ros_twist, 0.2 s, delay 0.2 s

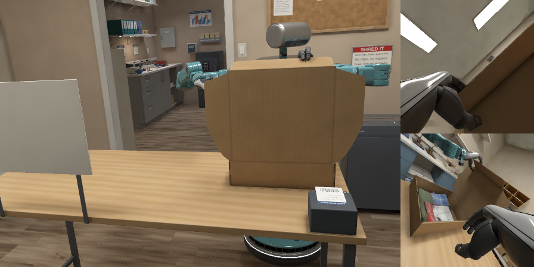R 374 -311 242, 21 16 -96, 76 59 26, 36, tips 15 22 124, 21 72 125, 4 72 125. L 626 79 421, 97 0 -24, -24 0 -97, 55, tips 15 -12 124, 21 -81 125, 4 -82 125. Base. Camera 1844 25 536, -93 -25 -27, -24 97 -7

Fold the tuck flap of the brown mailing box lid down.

right_twist: {linear: {x: 0.000, y: 0.000, z: 0.000}, angular: {x: 0.00, y: 0.00, z: 0.00}}
right_gripper: {position: 0.036}
right_thumb: {thumb_x: 0.000, thumb_y: 0.000, thumb_z: 0.000}
right_index: {index_x: 0.000, index_y: 0.000, index_z: 0.000}
right_middle: {middle_x: 0.000, middle_y: 0.000, middle_z: 0.000}
left_twist: {linear: {x: -0.096, y: 0.026, z: 0.054}, angular: {x: 0.02, y: 0.30, z: 0.00}}
left_gripper: {position: 0.055}
left_thumb: {thumb_x: 0.000, thumb_y: 0.005, thumb_z: 0.000}
left_index: {index_x: 0.000, index_y: -0.014, index_z: -0.004}
left_middle: {middle_x: 0.001, middle_y: -0.006, middle_z: 0.000}
cmd_vel: {linear: {x: 0.000, y: 0.000}, angular: {z: 0.00}}
